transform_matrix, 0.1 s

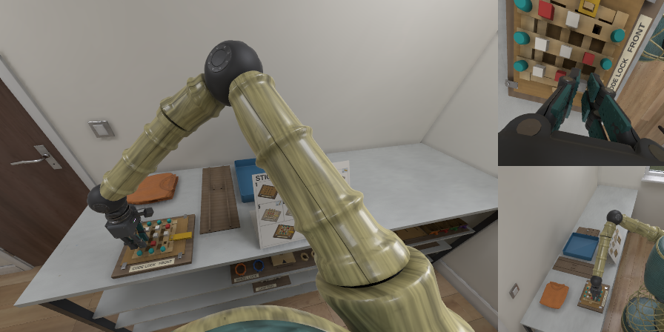R 555 280 915, -1 1 -100, -100 8 1, 14. Base. Camera 135 -23 1501, 77 -21 -60, -27 -96 0
matrix: -0.079 -0.997 -0.007 0.555 -0.997 0.078 0.013 0.280 -0.012 0.008 -1.000 0.915; gripper: 0.014
base: 0.000 0.000 0.000

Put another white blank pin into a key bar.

matrix: -0.078 -0.997 -0.006 0.556 -0.997 0.078 0.012 0.280 -0.012 0.007 -1.000 0.913; gripper: 0.000
